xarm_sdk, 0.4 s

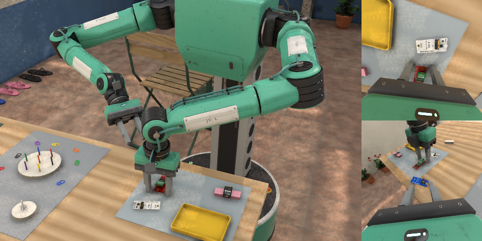R 564 -52 63, 43 74 -52, 86 -50 0, 40. L 676 103 12, 0 0 -100, 23 -97 0, 47. Camera 1332 555 720, -74 -43 -52, -50 86 0
right.set_servo_cartesian([563.6, -52.1, 62.8, -179.8, -59.0, 59.7])
right.set_gripper_position(307)
left.set_servo_cartesian([676.5, 103.3, 12.1, -179.9, -0.3, 13.4])
left.set_gripper_position(360)

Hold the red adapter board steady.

right.set_servo_cartesian([563.3, -52.1, 63.3, -179.9, -59.0, 59.8])
left.set_servo_cartesian([676.5, 103.6, 12.1, -179.9, -0.4, 13.4])
left.set_gripper_position(329)
